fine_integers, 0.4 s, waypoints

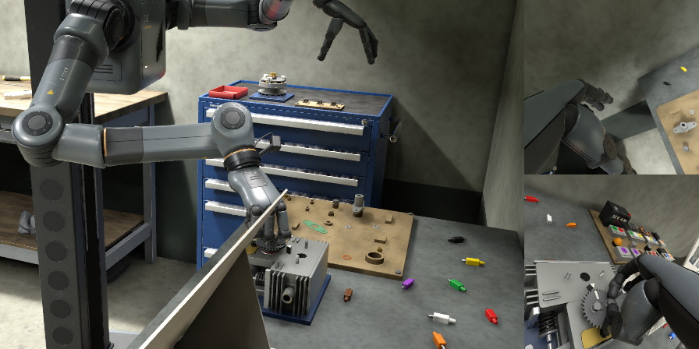R 468 -509 89, 6 -2 -100, 53 -85 5, 0, tips 17 35 107, 25 56 109, 6 45 64, -14 43 57. L 605 -12 363, 0 0 -100, -100 0 0, 96, tips 17 13 122, 29 -106 123, 6 -107 125, -18 -107 121. Base. Camera 523 -1417 522, -7 95 -32, 99 9 4
46847,-50879,8912,29806,8533,799,0,1684,3494,10736,2480,5642,10853,560,4497,6368,-1354,4274,5677,60532,-1162,36337,-22209,22212,6,9600,1687,1264,12196,2906,-10597,12349,560,-10688,12460,-1799,-10704,12098,0,0,0

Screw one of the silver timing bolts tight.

46829,-50938,9007,30781,2207,519,20,1694,3399,10749,2476,5748,10849,560,4489,6439,-1343,4277,5671,60601,-1220,36297,-22213,22218,11,9600,1687,1264,12196,2906,-10597,12349,560,-10688,12460,-1800,-10704,12098,-5,0,6
